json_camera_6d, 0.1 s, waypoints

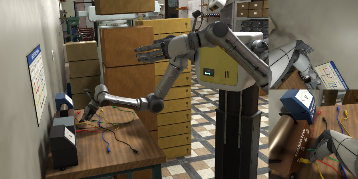R -325 198 1678, -50 83 -23, -15 18 97, 0, tips 18 38 122, 19 62 124, 7 48 69, -11 46 61. L 49 -158 994, -80 -4 60, 54 -47 69, 104, tips 9 10 133, 25 -112 135, 7 -113 135, -11 -113 131. Base. Camera 656, -6 -96 -27
{"right": {"position": [-0.325, 0.198, 1.678], "rotation": [-0.852, -0.523, -0.033, -0.147, 0.179, 0.973], "gripper": 0.000, "thumb": [0.018, 0.038, 0.122], "index": [0.019, 0.062, 0.124], "middle": [0.007, 0.048, 0.069], "ring": [-0.011, 0.046, 0.061]}, "left": {"position": [0.049, -0.158, 0.994], "rotation": [-0.258, -0.879, -0.400, 0.542, -0.475, 0.693], "gripper": 0.104, "thumb": [0.009, 0.010, 0.133], "index": [0.025, -0.112, 0.135], "middle": [0.007, -0.113, 0.135], "ring": [-0.011, -0.113, 0.131]}, "base": [0.000, 0.000, 0.000]}

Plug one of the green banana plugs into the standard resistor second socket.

{"right": {"position": [-0.329, 0.198, 1.677], "rotation": [-0.852, -0.522, -0.033, -0.147, 0.179, 0.973], "gripper": 0.000, "thumb": [0.020, 0.044, 0.121], "index": [0.020, 0.056, 0.121], "middle": [0.007, 0.048, 0.068], "ring": [-0.011, 0.047, 0.060]}, "left": {"position": [0.048, -0.158, 0.994], "rotation": [-0.257, -0.880, -0.400, 0.543, -0.474, 0.693], "gripper": 0.104, "thumb": [0.009, 0.010, 0.133], "index": [0.025, -0.112, 0.135], "middle": [0.007, -0.113, 0.135], "ring": [-0.011, -0.113, 0.131]}, "base": [0.000, 0.000, 0.000]}
